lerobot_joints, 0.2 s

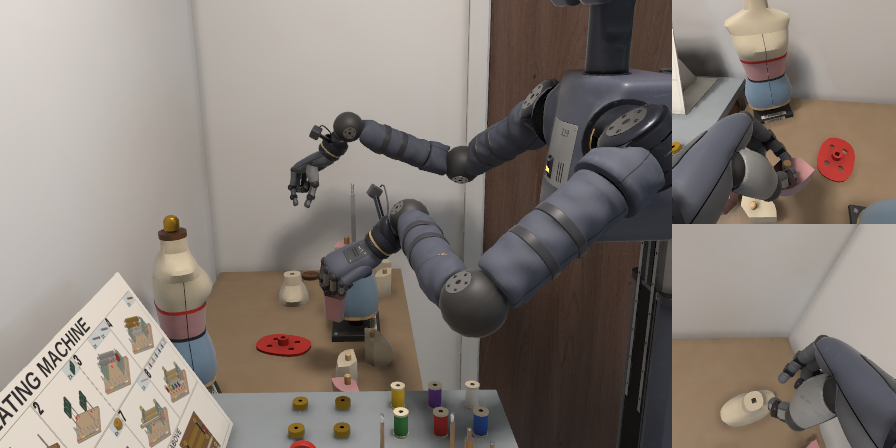R joints 36 50 -17 92 38 -78 52, 620 -431 261, 15 21 -97, 82 -58 0, 10, tips 15 29 124, 15 65 126, 6 43 74, -10 40 66, -22 39 60. L joints 52 19 -77 107 10 -82 118, 534 -49 185, 24 -49 -84, -90 -44 0, 0, tips 15 -37 124, 16 -59 125, 6 -45 63, -10 -43 56, -22 -42 51. Torso joints 716. Base. Camera 488 1152 680, 3 -96 -29, -100 -2 -3
{"right_j1.pos": 36.1, "right_j2.pos": 50.5, "right_j3.pos": -17.4, "right_j4.pos": 91.9, "right_j5.pos": 38.2, "right_j6.pos": -78.3, "right_j7.pos": 51.8, "right_grip.pos": 11, "right_thumb_x.pos": 15.4, "right_thumb_y.pos": 29.0, "right_thumb_z.pos": 124.3, "right_index_x.pos": 15.4, "right_index_y.pos": 65.1, "right_index_z.pos": 125.7, "right_middle_x.pos": 6.1, "right_middle_y.pos": 43.2, "right_middle_z.pos": 73.8, "right_ring_x.pos": -9.9, "right_ring_y.pos": 40.0, "right_ring_z.pos": 66.1, "right_little_x.pos": -21.5, "right_little_y.pos": 38.9, "right_little_z.pos": 59.8, "left_j1.pos": 52.3, "left_j2.pos": 18.9, "left_j3.pos": -77.3, "left_j4.pos": 106.9, "left_j5.pos": 10.2, "left_j6.pos": -82.5, "left_j7.pos": 118.1, "left_grip.pos": 0, "left_thumb_x.pos": 14.9, "left_thumb_y.pos": -36.9, "left_thumb_z.pos": 123.7, "left_index_x.pos": 15.7, "left_index_y.pos": -58.8, "left_index_z.pos": 125.1, "left_middle_x.pos": 6.3, "left_middle_y.pos": -44.7, "left_middle_z.pos": 62.5, "left_ring_x.pos": -10.4, "left_ring_y.pos": -43.0, "left_ring_z.pos": 55.5, "left_little_x.pos": -22.0, "left_little_y.pos": -42.0, "left_little_z.pos": 50.6, "t1.pos": 716.4, "forward.pos": 0.0, "left.pos": 0.0, "turn_left.pos": 0.0}

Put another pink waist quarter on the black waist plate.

{"right_j1.pos": 36.3, "right_j2.pos": 50.5, "right_j3.pos": -17.4, "right_j4.pos": 91.9, "right_j5.pos": 38.2, "right_j6.pos": -78.5, "right_j7.pos": 51.7, "right_grip.pos": 11, "right_thumb_x.pos": 15.4, "right_thumb_y.pos": 28.6, "right_thumb_z.pos": 124.3, "right_index_x.pos": 15.1, "right_index_y.pos": 64.8, "right_index_z.pos": 125.7, "right_middle_x.pos": 6.1, "right_middle_y.pos": 43.4, "right_middle_z.pos": 73.7, "right_ring_x.pos": -10.0, "right_ring_y.pos": 40.1, "right_ring_z.pos": 65.8, "right_little_x.pos": -21.3, "right_little_y.pos": 38.9, "right_little_z.pos": 59.9, "left_j1.pos": 54.8, "left_j2.pos": 20.2, "left_j3.pos": -78.7, "left_j4.pos": 108.8, "left_j5.pos": 14.8, "left_j6.pos": -76.3, "left_j7.pos": 113.0, "left_grip.pos": 0, "left_thumb_x.pos": 16.0, "left_thumb_y.pos": -44.1, "left_thumb_z.pos": 121.4, "left_index_x.pos": 16.5, "left_index_y.pos": -51.8, "left_index_z.pos": 122.6, "left_middle_x.pos": 6.2, "left_middle_y.pos": -44.7, "left_middle_z.pos": 62.4, "left_ring_x.pos": -10.7, "left_ring_y.pos": -43.4, "left_ring_z.pos": 55.4, "left_little_x.pos": -21.5, "left_little_y.pos": -41.9, "left_little_z.pos": 50.5, "t1.pos": 715.1, "forward.pos": 0.1, "left.pos": 0.0, "turn_left.pos": 0.0}
